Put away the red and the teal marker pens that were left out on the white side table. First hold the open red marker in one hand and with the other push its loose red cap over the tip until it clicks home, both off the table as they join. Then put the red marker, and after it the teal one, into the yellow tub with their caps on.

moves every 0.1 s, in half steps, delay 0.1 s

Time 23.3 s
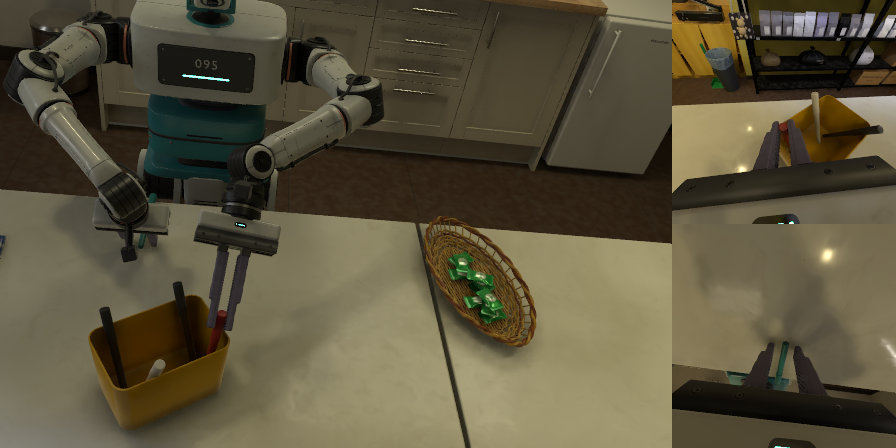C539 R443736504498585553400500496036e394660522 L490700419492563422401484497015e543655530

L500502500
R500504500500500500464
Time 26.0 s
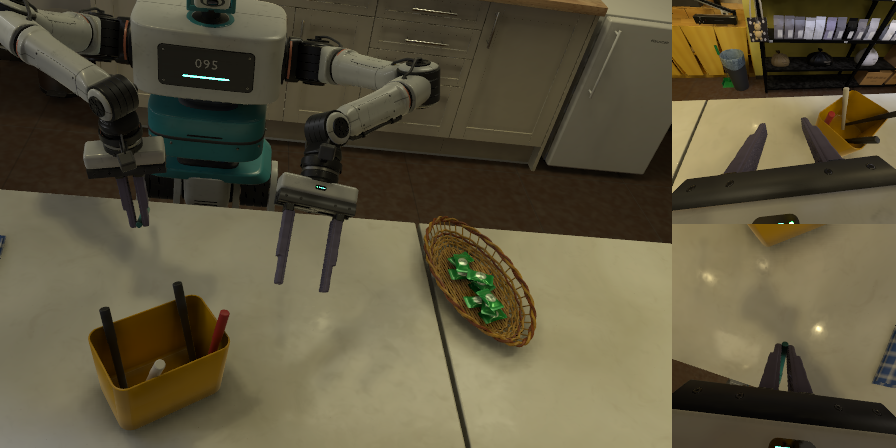C539 R446707485511599501402511481011e381639532 L523689436493562422401484496064e572650547

R509454453467492491500 L545496511
R509452455465494491500 L523500506
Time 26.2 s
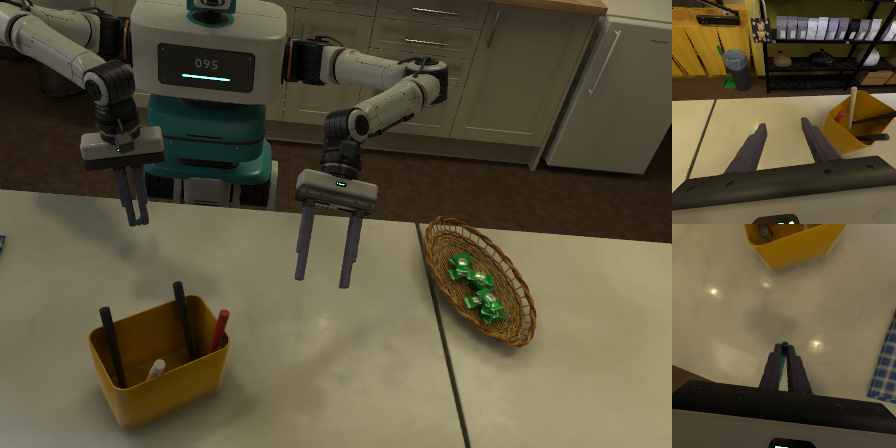C539 R447702480516598489404513476011e378637534 L530688438493562422401484496064e577651551

R509452455465494489500 L510500502
R511450453465492489500
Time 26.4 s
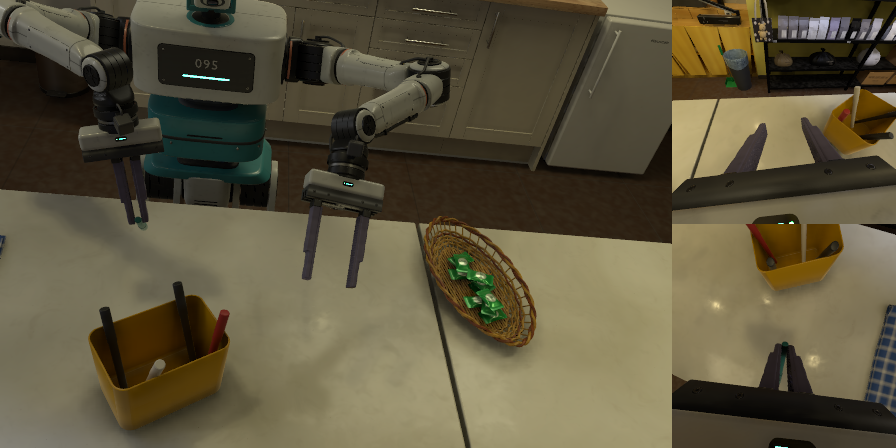C539 R448696475520595476405513472011e376635536 L532688439493563422401484496064e579652553

R511450453467492489500e479488519
R511450455467492489500
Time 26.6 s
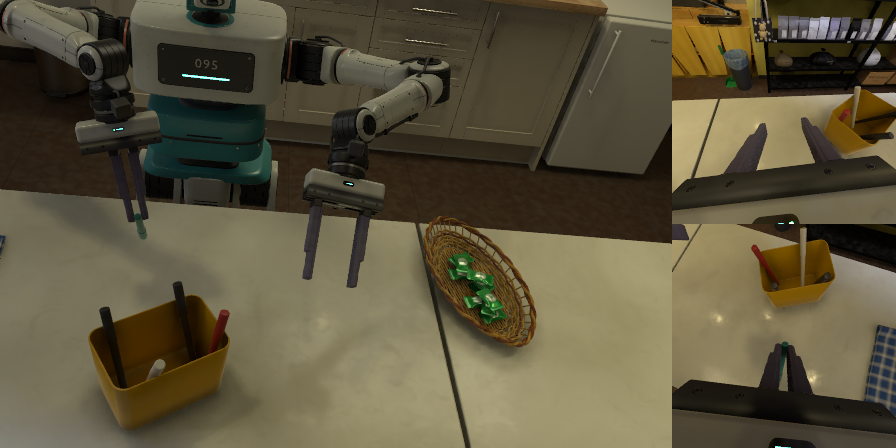C539 R450691469525590465406513467011e373634538 L532688439493563422401484496064e579652553

R509448455465494489500
R511448455465494489500
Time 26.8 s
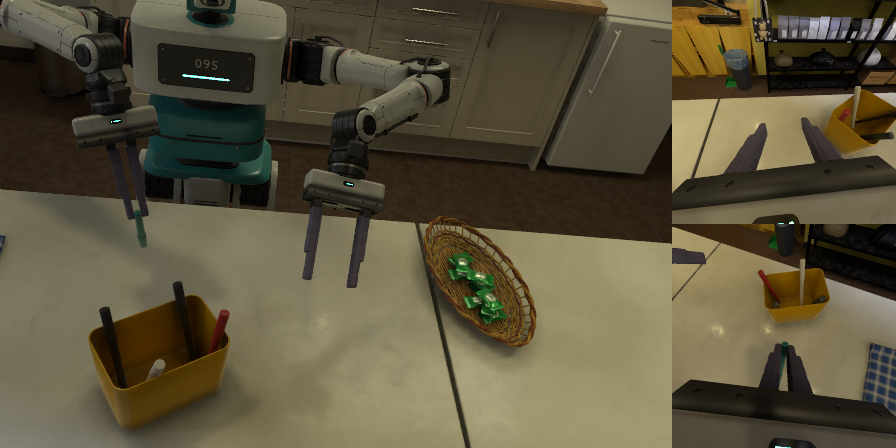C539 R451685464529584454408512463011e371633540 L532688439493563422401484496064e579652553

R511448457465492489500 L500500500
R511448457465492489500
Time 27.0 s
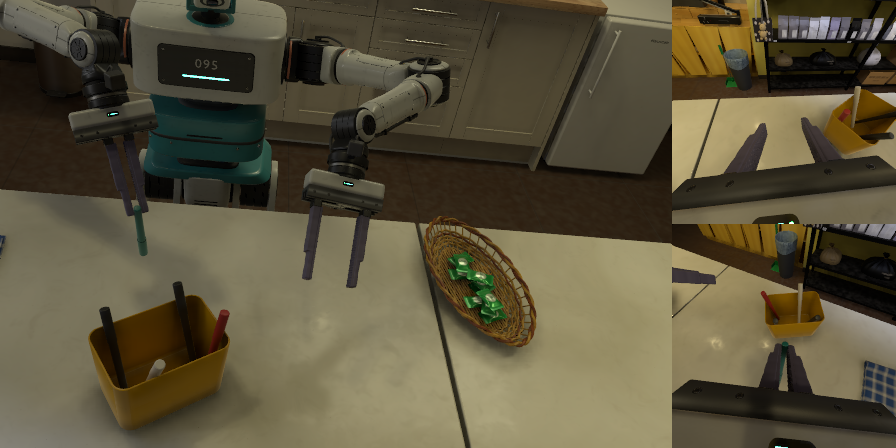C539 R452679459534576444409511459011e369633541 L532688439493563422401484496064e579652553

R509446457465492489500
R509450453467492489500
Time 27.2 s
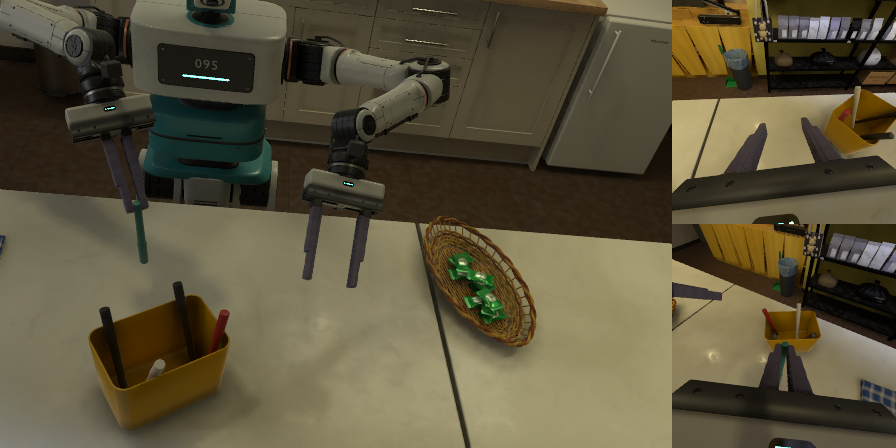C539 R453673455539566436411509455011e366633542 L532688439493563422401484496064e579652553

R512458447467494489500
R514470437467494489500e504512490
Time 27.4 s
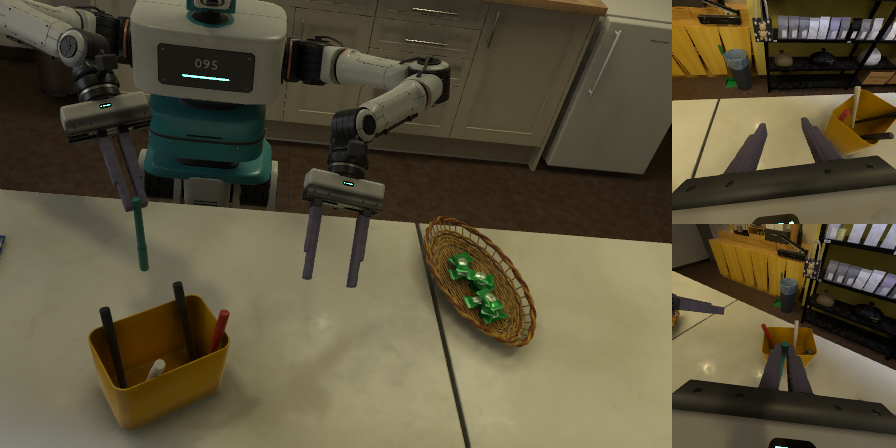C539 R454668449544556430413507451011e365635542 L532688439493563422401484496064e579652553

R516486426467494491500
R515500431473494492500
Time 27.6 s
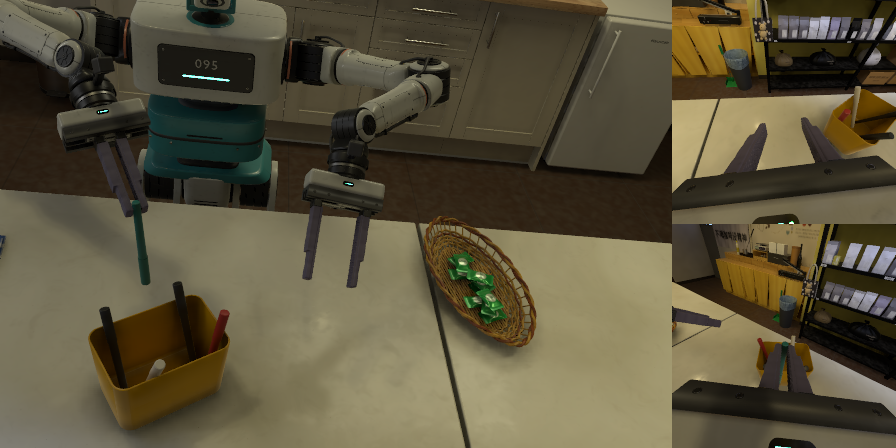C539 R456665442547545424414504449011e365636541 L532688439493563422401484496064e579652553

R510506451483496493500
R504504472490498496500
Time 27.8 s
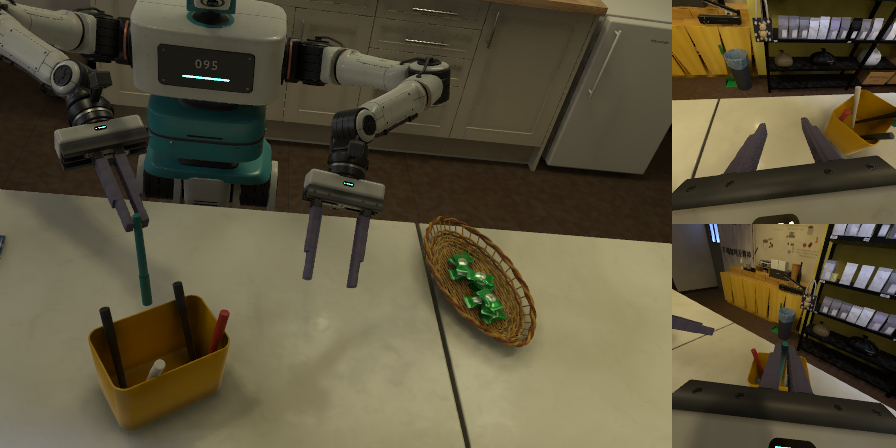C539 R457666435550537422416502446011e367639538 L532688438493563422401484496064e579652553

R502500488
hold
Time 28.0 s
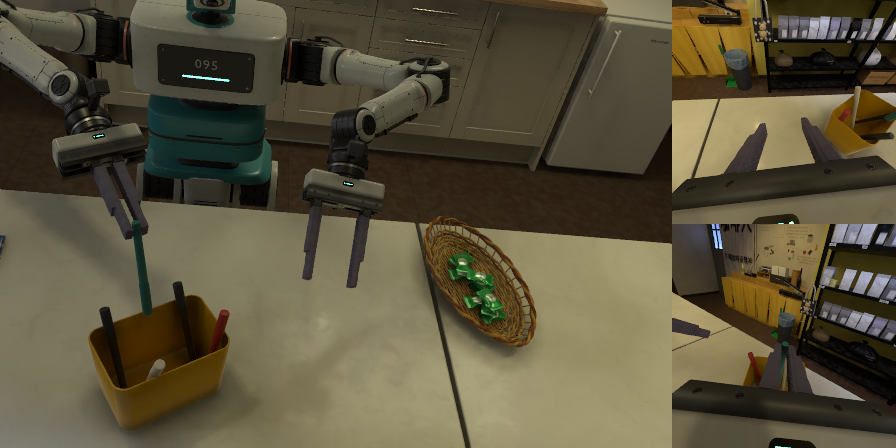C539 R458666432551534421416501446011e368641536 L532688439493563422401484496064e579652553

hold
hold
R500510500
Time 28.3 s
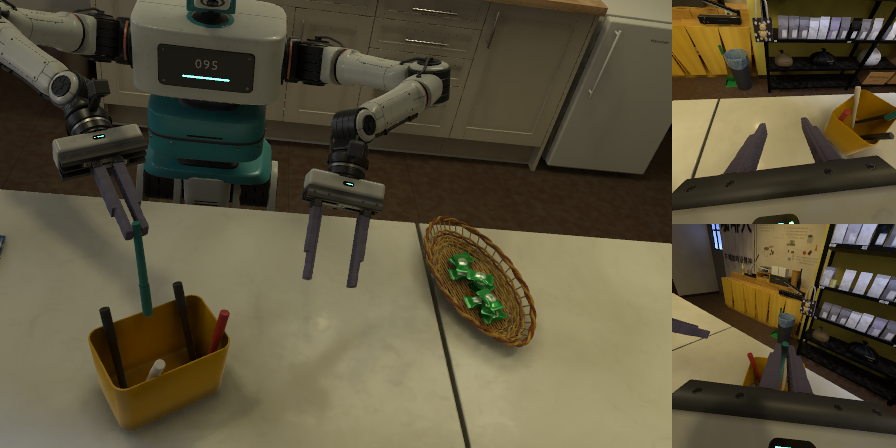C539 R458666432551534421416501446011e368641536 L532688439493563422401484496064e579652553

R500524498
R503544494
